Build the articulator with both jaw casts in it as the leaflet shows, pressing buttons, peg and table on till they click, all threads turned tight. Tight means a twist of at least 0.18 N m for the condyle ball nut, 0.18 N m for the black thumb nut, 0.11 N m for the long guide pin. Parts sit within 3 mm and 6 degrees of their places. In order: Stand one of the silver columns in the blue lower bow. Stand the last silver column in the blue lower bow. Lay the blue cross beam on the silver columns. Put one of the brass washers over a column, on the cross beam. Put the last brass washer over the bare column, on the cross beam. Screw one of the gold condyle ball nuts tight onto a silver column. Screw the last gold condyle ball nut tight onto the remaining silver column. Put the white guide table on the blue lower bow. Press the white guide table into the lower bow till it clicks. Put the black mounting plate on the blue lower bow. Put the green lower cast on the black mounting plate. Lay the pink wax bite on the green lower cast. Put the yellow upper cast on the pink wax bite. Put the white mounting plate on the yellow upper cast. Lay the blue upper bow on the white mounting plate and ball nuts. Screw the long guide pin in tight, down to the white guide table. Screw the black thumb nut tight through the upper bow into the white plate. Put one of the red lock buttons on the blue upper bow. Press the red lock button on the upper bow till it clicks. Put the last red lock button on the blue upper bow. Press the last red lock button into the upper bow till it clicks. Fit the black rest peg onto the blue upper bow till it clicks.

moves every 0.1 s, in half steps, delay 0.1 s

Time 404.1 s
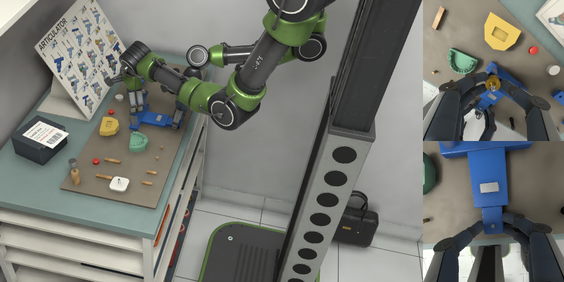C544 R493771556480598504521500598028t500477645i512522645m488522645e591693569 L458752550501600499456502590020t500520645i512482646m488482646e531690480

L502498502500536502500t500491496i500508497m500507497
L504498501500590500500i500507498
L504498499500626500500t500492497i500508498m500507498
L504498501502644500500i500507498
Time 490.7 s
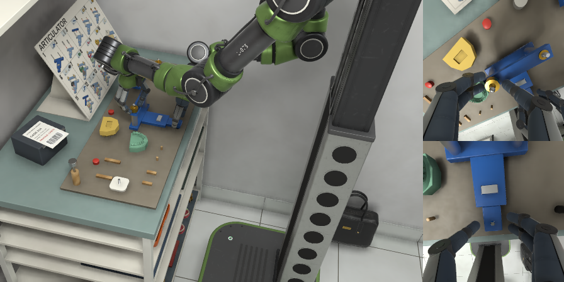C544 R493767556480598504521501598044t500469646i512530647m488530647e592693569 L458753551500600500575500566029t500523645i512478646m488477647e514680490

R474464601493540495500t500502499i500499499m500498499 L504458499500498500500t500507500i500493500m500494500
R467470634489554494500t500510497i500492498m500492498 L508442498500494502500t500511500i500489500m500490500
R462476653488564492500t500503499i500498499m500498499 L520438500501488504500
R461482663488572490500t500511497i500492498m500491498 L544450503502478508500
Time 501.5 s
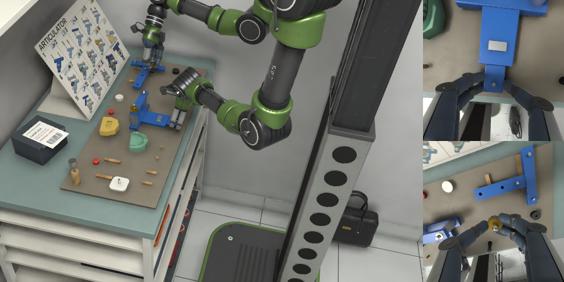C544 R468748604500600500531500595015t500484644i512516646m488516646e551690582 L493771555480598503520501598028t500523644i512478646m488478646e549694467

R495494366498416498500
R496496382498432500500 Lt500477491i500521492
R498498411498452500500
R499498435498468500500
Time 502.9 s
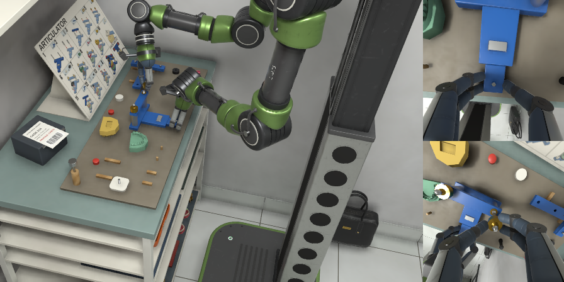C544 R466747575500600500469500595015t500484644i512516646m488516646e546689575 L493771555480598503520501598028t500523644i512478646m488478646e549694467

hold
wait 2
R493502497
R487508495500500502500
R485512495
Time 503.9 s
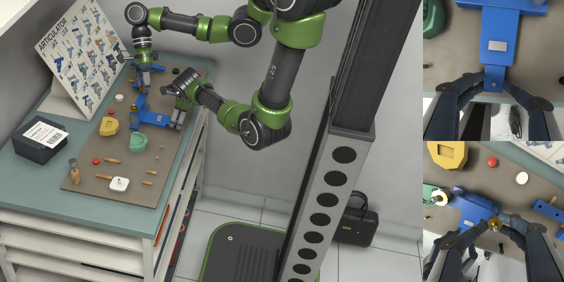C544 R464750574500600500469500595015t500484645i512516646m488516646e544688575 L493771555480598503520501598028t500523644i512478646m488478646e549694467

R502506500
hold
hold
R500500500500548502500
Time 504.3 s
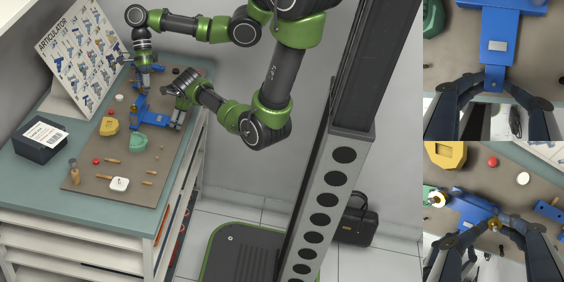C544 R464752574499600500469500595015t500484645i512516646m488516646e543688575 L493771555480598503520501598028t500523644i512478646m488478646e549694467

R500500500500594502500
R500500500500632500500
R498500500498648500500
R498500500498654500500
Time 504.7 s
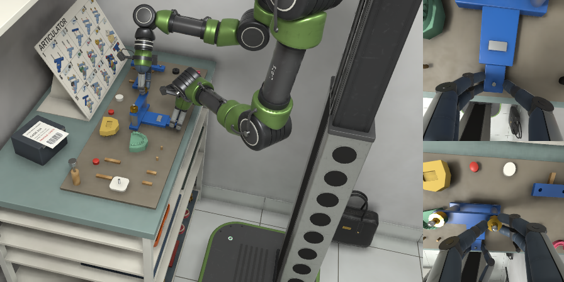C544 R464752574499600501515499599015t500483645i512516646m488516646e550690574 L493771555480598504520501598028t500523644i512478646m488478646e549694467

R498500500498656502500
R498500500498652502500
R498500500499646504500t500507497i500495498m500494498
R498500500499612504500t500503499i500498499m500498499
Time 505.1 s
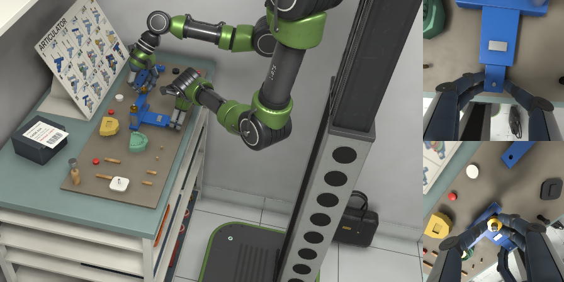C544 R463752574501600501584498555015t500483645i512516646m488516646e562693572 L493771555480598504520501598028t500523645i512479646m488478646e549694468

R498500500501570504500t500499500i500501500m500501500
R500500500501504504500t500498500i500502500m500502500
R502500498500442502500t500497500i500503500m500502500
R504500497500394500500t500497500
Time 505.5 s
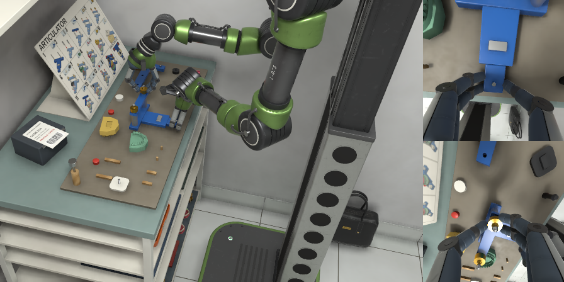C544 R463752575500600501597499525019t500482645i512518646m488518646e566693570 L493771555480598503520501598028t500523645i512478646m488478646e549694468

R502498498500364500500m500501500
R502498498498348500500
R500496498496340503500
R502496498496336501500
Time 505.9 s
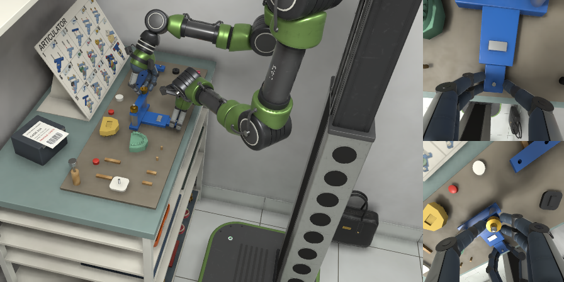C544 R464752574501600502556498583023t500479645i512519646m488519646e560692572 L493771555480598503520501598028t500523645i512478646m488478646e549694467

R502496498496336501500i500501500
R504496497498356500500t500504501i500496501m500497501
R504496497498400498500t500499501
R504496497498466498500t500499500i500501500m500501500
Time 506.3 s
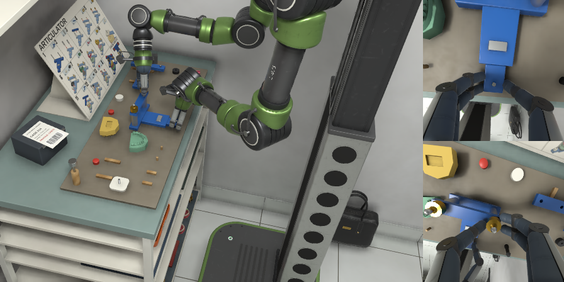C544 R464752574499600501476499597021t500480646i512518647m488518646e546689575 L493771555480598503520501598028t500523645i512478646m488478646e549694467

R502498500500546498500t500502498i500500499m500499499
R500498500500606500500t500507497i500498498m500497498
R500500500500644500500t500510497i500493498m500493498
R500498500498658500500t500508498i500495499m500495499
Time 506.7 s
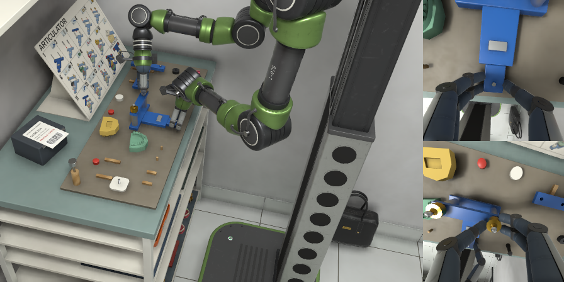C544 R464752574500600501497499600019t500481644i512517646m488517646e546689575 L493771555480598503520501598028t500523645i512478646m488478646e549694467

R500498500498662502500t500508498i500495499m500495499
R500498500498660502500t500509497
R500498500498654502500i500495498m500495498
R500498500499640504500t500506498i500496499m500496499
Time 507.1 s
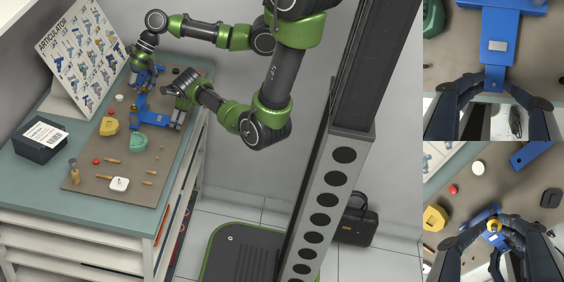C544 R463752574502600501575498567016t500482644i512516646m488516646e560692572 L493771555480598503520501598028t500523645i512479646m488478646e549694467

R500498500501602504500t500502500i500499500m500499500
R500498500501552504500t500499500i500501500m500501500
R500498500501484504500t500497500i500502500m500502500
R502498498500426502500t500498500
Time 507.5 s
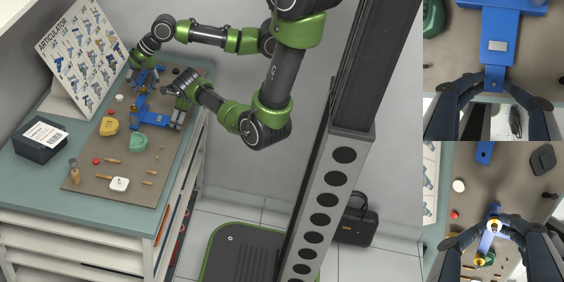C544 R463752575501600500598499521019t500481645i512517646m488517646e566693570 L493771555480598503520501598028t500523645i512478646m488478646e549694467

R502498498500382502500
R502498498500358502500i500502500m500501500
R502498498498344502500m500501500
R500496498498338502500i500501500
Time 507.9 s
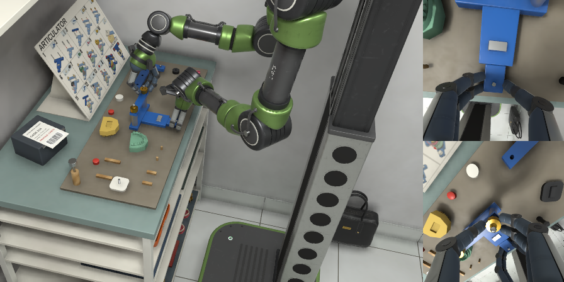C544 R464752575501600501569499573022t500479645i512518646m488518646e562693572 L493771555480598503520501598028t500523645i512478646m488478646e549694468

R500496498498336500500
R502496498498338500500i500500501m500500501
R504496497498368498500t500504501i500497501m500497501
R504496497498416498500t500502500i500499500m500499500
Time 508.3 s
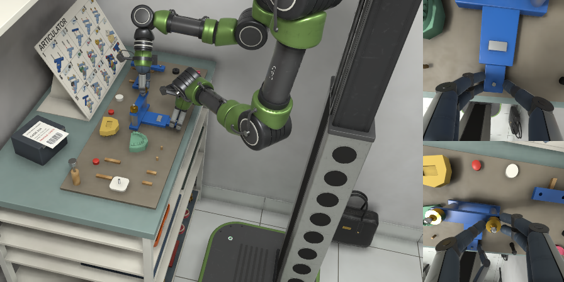C544 R464752575499600501487499599023t500479645i512519646m488519647e548689575 L493771555480598503520501598028t500523645i512478646m488478646e549694467

R502496498498492498500t500505498i500497498m500497498
R500498498500566500500t500508496i500495497m500495497
R500498500500620500500t500506497i500496498m500496498
R500498500500648500500t500505498m500496499
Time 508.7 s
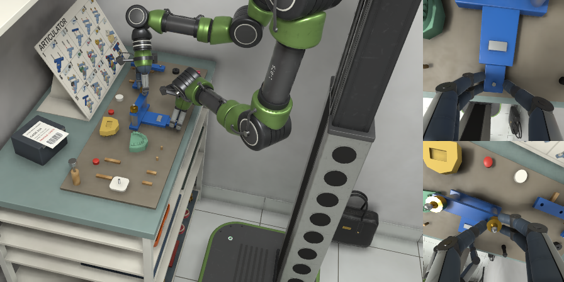C544 R464752574500600501484499599017t500482644i512516645m488516645e544688575 L493771555480598503520501598028t500523645i512478646m488478646e549694467

R500498500498660500500t500506498i500496499m500496499
R500498500498664502500t500508498m500495499
R500498500498660502500
R500496500499654504500m500495499
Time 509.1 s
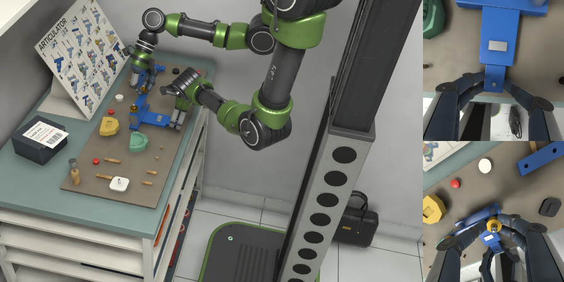C544 R463752574502600501564498577016t500482644i512515645m488516645e557692573 L493771555480598503520501598028t500523645i512479646m488478646e549694467

R498496500499630504500t500504498i500498499m500497499 Li500521491m500522492
R498496500501588506500t500500499i500499500m500500499
R500498498501530504500t500498500i500501500m500501500
R500498498501464504500i500501500m500501500
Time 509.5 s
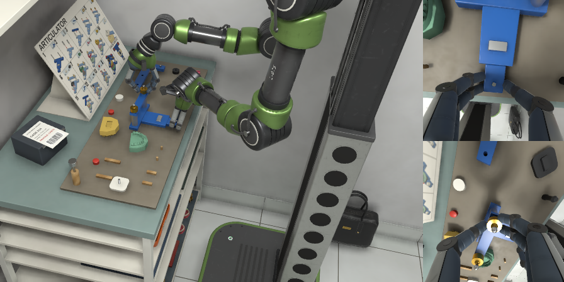C544 R463752575501600500598499522018t500481644i512516645m488517646e566693570 L493771555480598503520501598028t500523645i512479646m488478646e549694467

R502498498500412502500
R502498498500374500500
R502498498500354502500
R502498498498342502500
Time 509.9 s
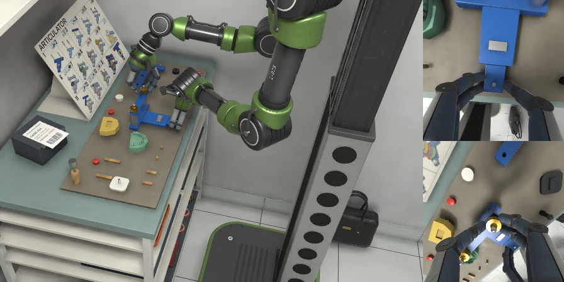C544 R464752575501600501578498562020t500479645i512517645m488517646e563693571 L493771555480598503520501598028t500523645i512479646m488478646e549694467

R502498498496338503500
R502496498496336501500
R502496498498344500500t500502501i500499502m500498501
R502494498498382498500t500499500i500502501m500501500
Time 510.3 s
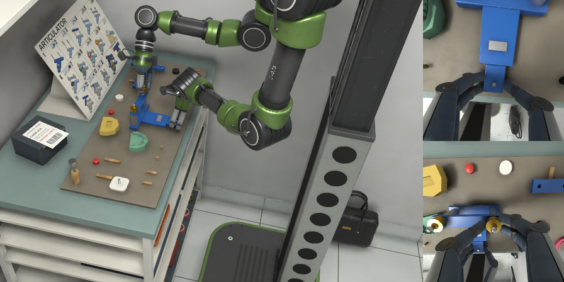C544 R464753575499600501502499600021t500479645i512517645m488517646e551690574 L493771555480598503520501598028t500523645i512479646m488478646e549694467

R504496497498434498500t500504499i500499500m500498500
R502496498498514498500t500507497i500495498m500495498
R502498498500584500500t500505499i500496499m500496499
R500498500500632500500t500502500i500498500
